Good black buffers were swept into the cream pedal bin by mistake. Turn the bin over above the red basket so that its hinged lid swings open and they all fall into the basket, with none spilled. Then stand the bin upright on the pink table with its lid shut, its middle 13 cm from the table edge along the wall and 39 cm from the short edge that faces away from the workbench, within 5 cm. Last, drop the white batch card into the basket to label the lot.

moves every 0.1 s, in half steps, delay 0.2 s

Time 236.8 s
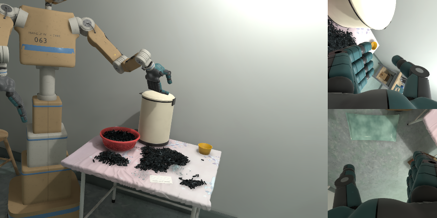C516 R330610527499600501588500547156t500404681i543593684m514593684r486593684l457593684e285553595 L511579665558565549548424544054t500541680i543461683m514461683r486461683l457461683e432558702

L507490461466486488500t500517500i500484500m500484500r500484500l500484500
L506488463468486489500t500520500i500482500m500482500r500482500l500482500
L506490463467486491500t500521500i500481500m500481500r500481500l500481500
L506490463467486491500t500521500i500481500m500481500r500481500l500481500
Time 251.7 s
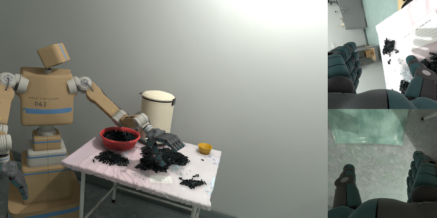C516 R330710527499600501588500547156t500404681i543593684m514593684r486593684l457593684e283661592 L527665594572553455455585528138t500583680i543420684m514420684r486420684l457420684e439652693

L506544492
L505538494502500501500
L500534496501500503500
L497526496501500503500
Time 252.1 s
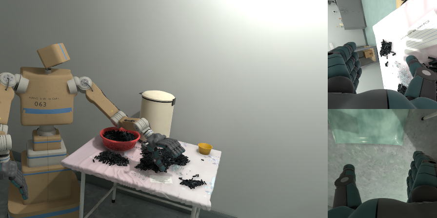C516 R330710527499600501588500547156t500404681i543593684m514593684r486593684l457593684e283661592 L529673593571554455455584529138t500583680i543420684m514420684r486420684l457420684e438654691

L496518494
L495510487t500501500
L494510480
L493508477
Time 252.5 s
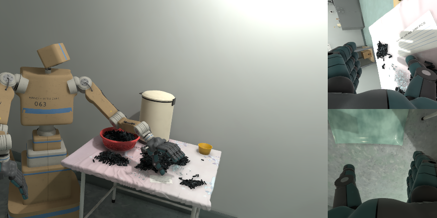C516 R330710527499600501588500547156t500404681i543593684m514593684r486593684l457593684e283661592 L529678591570555456453583530136t500581681i543420684m514420684r486420684l457420684e436654688

L491508476t500505499
L490506473497502501500t500506499
L490506473498504499500t500507499
L490506473498502499500t500508498
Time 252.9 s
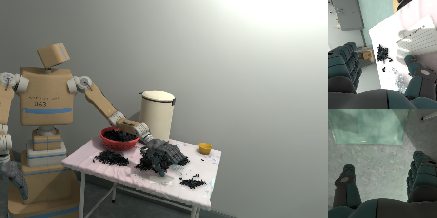C516 R330710527499600501588500547156t500404681i543593684m514593684r486593684l457593684e284660592 L529678587570556456453583530133t500579681i543420684m514420684r486420684l457420684e435653683

L489506473496502498500t500509498
L489506473496502498500t500510497
L489506473496502498500t500510497
L489508473496502500500t500510497
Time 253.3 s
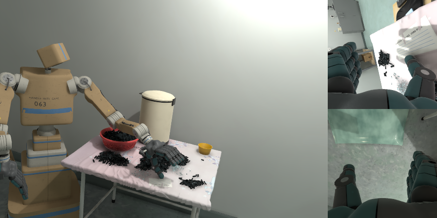C516 R330710527499600501588500547156t500404681i543593684m514593684r486593684l457593684e284660592 L528678580569556454454583532134t500580682i543420684m514420684r486420684l457420684e434651678

L489508473496504500500t500510497
L487508472496504498500t500510497
L487508472496502498500t500511497
L487510472496502498500
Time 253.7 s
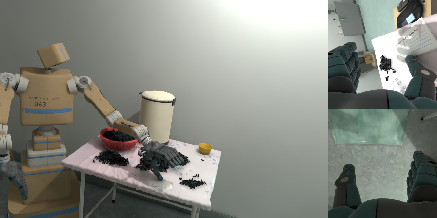C516 R330710527499600501588500547156t500404681i543593684m514593684r486593684l457593684e284660592 L526678573568555451456583533136t500582681i543420684m514420684r486420684l457420684e433649673

L486510474495504497500t500510497
L487510476495504497500t500510497
L491512487t500509496
hold
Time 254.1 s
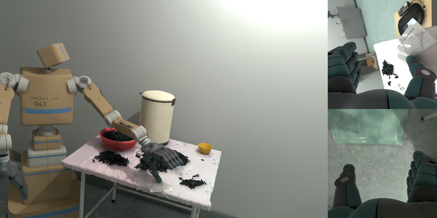C516 R330710527499600501588500547156t500404681i543593684m514593684r486593684l457593684e284660592 L525677567567554449458584534138t500584681i543420684m514420684r486420684l457420684e431646668

hold
hold
hold
L493512501
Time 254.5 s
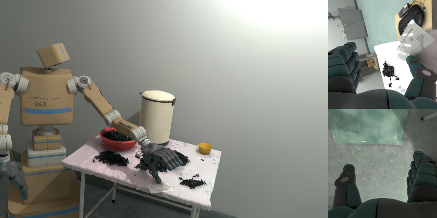C516 R330710527499600501588500547156t500404681i543593684m514593684r486593684l457593684e284660592 L524677566567553448459584534138t500584680i543420684m514420684r486420684l457420684e431646667

hold
hold
hold
Lt500508498
hold
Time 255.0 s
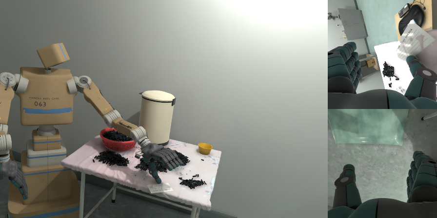C516 R330710527499600501588500547156t500404681i543593684m514593684r486593684l457593684e284660592 L524677565567553448459585534138t500584680i543420684m514420684r486420684l457420684e430646667

hold
hold
hold
Lt500508498
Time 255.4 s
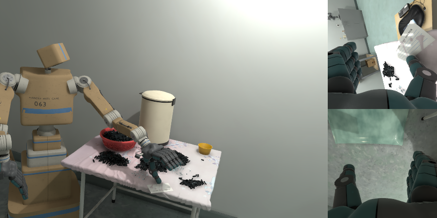C516 R330710527499600501588500547156t500404681i543593684m514593684r486593684l457593684e284660592 L524677566567553448459585534138t500584680i543420684m514420684r486420684l457420684e430646667

hold
hold
hold
hold
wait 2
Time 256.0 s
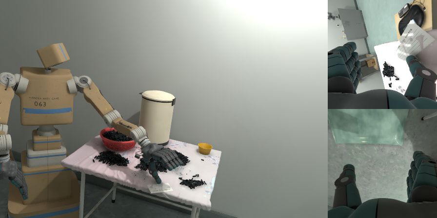C516 R330710527499600501588500547156t500404681i543593684m514593684r486593684l457593684e284660592 L524677566567553448459585534138t500584680i543420684m514420684r486420684l457420684e430646667

hold
hold
hold
hold
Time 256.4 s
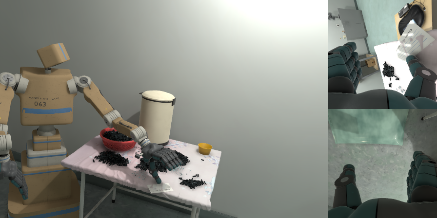C516 R330710527499600501588500547156t500404681i543593684m514593684r486593684l457593684e284660592 L524677566567553448459585534138t500584680i543420684m514420684r486420684l457420684e430646667

Lt500508498
hold
hold
hold
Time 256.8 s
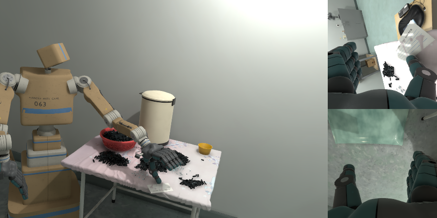C516 R330710527499600501588500547156t500404681i543593684m514593684r486593684l457593684e284660592 L524677565567553448459585534138t500584680i543420684m514420684r486420684l457420684e430646667

hold
hold
hold
hold
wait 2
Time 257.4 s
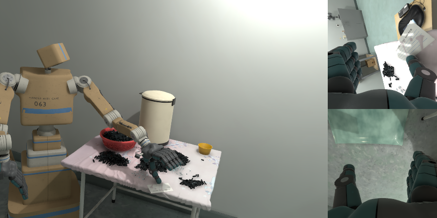C516 R330710527499600501588500547156t500404681i543593684m514593684r486593684l457593684e284660592 L524677566567553448459584534138t500584681i543420684m514420684r486420684l457420684e430646667

hold
hold
hold
Lt500507497
hold
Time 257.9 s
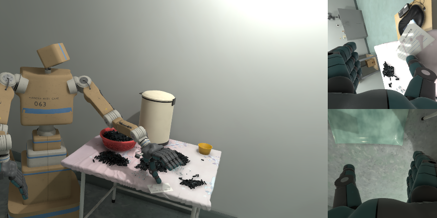C516 R330710527499600501588500547156t500404681i543593684m514593684r486593684l457593684e284660592 L524677566567553448459584534138t500584681i543420684m514420684r486420684l457420684e430646667

hold
hold
Lt500508497
hold
hold
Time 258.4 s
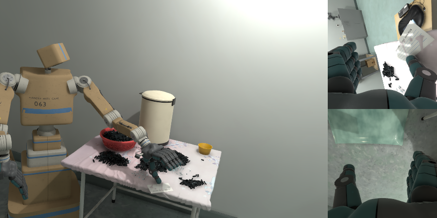C516 R330710527499600501588500547156t500404681i543593684m514593684r486593684l457593684e284660592 L524678565567554448459584534138t500583680i543420684m514420684r486420684l457420684e430646667

hold
Lt500508498
hold
hold
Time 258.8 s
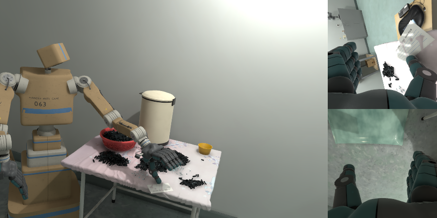C516 R330710527499600501588500547156t500404681i543593684m514593684r486593684l457593684e284660592 L524678565567553448459585534138t500583680i543420684m514420684r486420684l457420684e430646667

hold
hold
hold
hold
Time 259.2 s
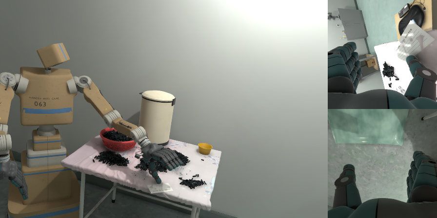C516 R330710527499600501588500547156t500404681i543593684m514593684r486593684l457593684e284660592 L524677565567553448459585534138t500584680i543420684m514420684r486420684l457420684e430646667

hold
Lt500508498
hold
hold
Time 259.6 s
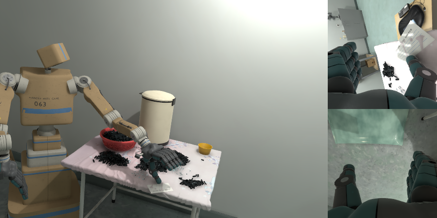C516 R330710527499600501588500547156t500404681i543593684m514593684r486593684l457593684e284660592 L524677565567553448459585534138t500584680i543420684m514420684r486420684l457420684e430646667

hold
hold
hold
hold
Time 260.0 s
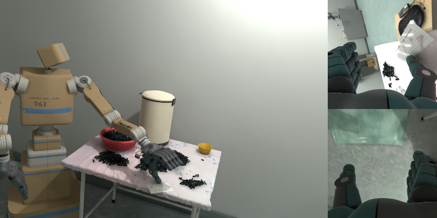C516 R330710527499600501588500547156t500404681i543593684m514593684r486593684l457593684e284660592 L524677565567553448459585534138t500584680i543420684m514420684r486420684l457420684e430646667

hold
hold
hold
hold
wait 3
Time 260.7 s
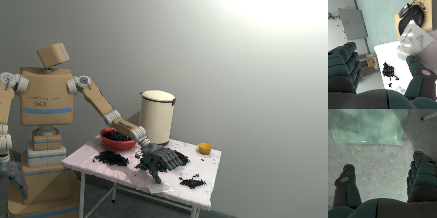C516 R330710527499600501588500547156t500404681i543593684m514593684r486593684l457593684e284660592 L524677565567553448459585534138t500584680i543420684m514420684r486420684l457420684e430646667

hold
hold
hold
hold
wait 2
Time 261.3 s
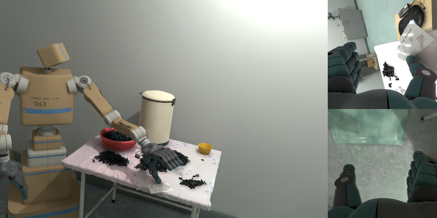C516 R330710527499600501588500547156t500404681i543593684m514593684r486593684l457593684e284660592 L524677565567553448459585534138t500584680i543420684m514420684r486420684l457420684e430646667

hold
hold
hold
hold
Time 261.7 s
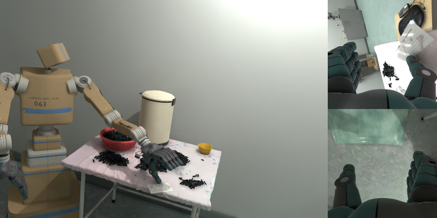C516 R330710527499600501588500547156t500404681i543593684m514593684r486593684l457593684e284660592 L524677565567553448459585534138t500584680i543420684m514420684r486420684l457420684e430646667

hold
hold
hold
hold
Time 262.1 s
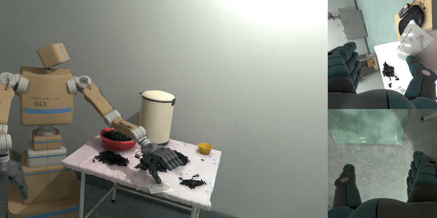C516 R330710527499600501588500547156t500404681i543593684m514593684r486593684l457593684e284660592 L524677565567553448459585534138t500584680i543420684m514420684r486420684l457420684e430646667

hold
hold
hold
hold
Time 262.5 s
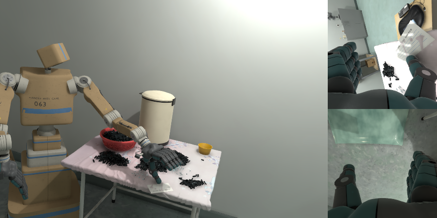C516 R330710527499600501588500547156t500404681i543593684m514593684r486593684l457593684e284660592 L524677565567553448459585534138t500584680i543420684m514420684r486420684l457420684e430646667

hold
hold
hold
hold
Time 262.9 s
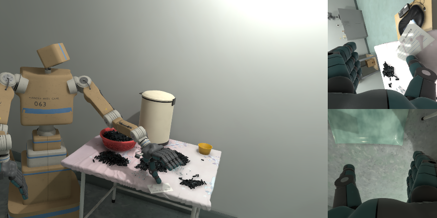C516 R330710527499600501588500547156t500404681i543593684m514593684r486593684l457593684e284660592 L524677565567553448459585534138t500584680i543420684m514420684r486420684l457420684e430646667

hold
hold
hold
hold
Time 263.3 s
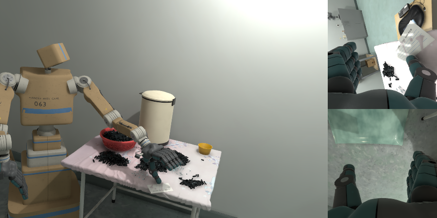C516 R330710527499600501588500547156t500404681i543593684m514593684r486593684l457593684e284660592 L524677565567553448459585534138t500584680i543420684m514420684r486420684l457420684e430646667

hold
hold
hold
hold
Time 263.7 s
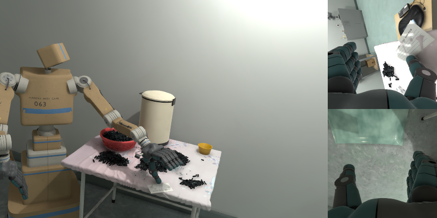C516 R330710527499600501588500547156t500404681i543593684m514593684r486593684l457593684e284660592 L524677565567553448459585534138t500584680i543420684m514420684r486420684l457420684e430646667

hold
hold
hold
hold
hold
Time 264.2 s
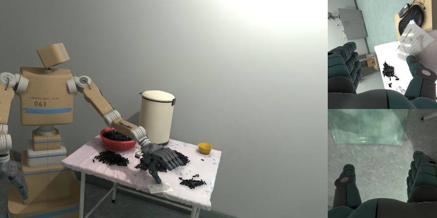C516 R330710527499600501588500547156t500404681i543593684m514593684r486593684l457593684e284660592 L524677565567553448459585534138t500584680i543420684m514420684r486420684l457420684e430646667

hold
hold
hold
hold
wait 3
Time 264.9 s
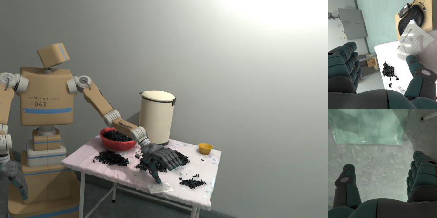C516 R330710527499600501588500547156t500404681i543593684m514593684r486593684l457593684e284660592 L524677565567553448459585534138t500584680i543420684m514420684r486420684l457420684e430646667

hold
hold
hold
hold
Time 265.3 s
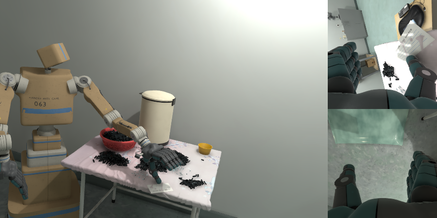C516 R330710527499600501588500547156t500404681i543593684m514593684r486593684l457593684e284660592 L524677565567553448459585534138t500584680i543420684m514420684r486420684l457420684e430646667

hold
hold
hold
hold
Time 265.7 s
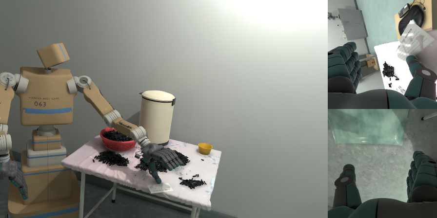C516 R330710527499600501588500547156t500404681i543593684m514593684r486593684l457593684e284660592 L524677565567553448459585534138t500584680i543420684m514420684r486420684l457420684e430646667

hold
hold
hold
hold
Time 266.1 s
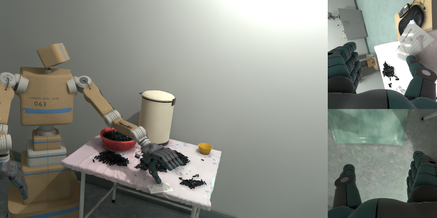C516 R330710527499600501588500547156t500404681i543593684m514593684r486593684l457593684e284660592 L524677565567553448459585534138t500584680i543420684m514420684r486420684l457420684e430646667

hold
hold
hold
hold
